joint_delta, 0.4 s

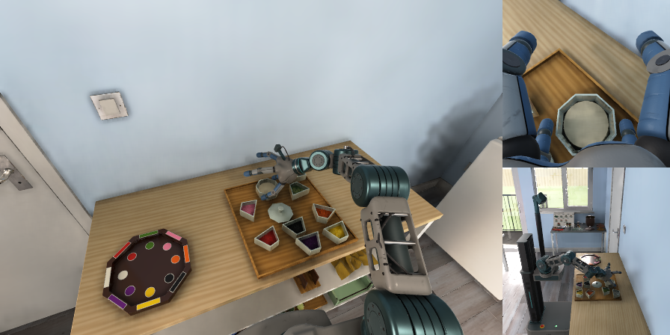R joints 97 -74 60 64 -54 19 101, 650 -140 94, 56 59 -58, 24 -78 -57, 160, tips 0 -89 158, 89 0 158, 0 89 158, -89 0 158. Torso joints 546. Base. Camera 20 134 727, 71 -26 -65, -34 -94 0

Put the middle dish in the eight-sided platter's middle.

R499500509503505493490470t500514500i485500500m500485500r513500500 B500500500
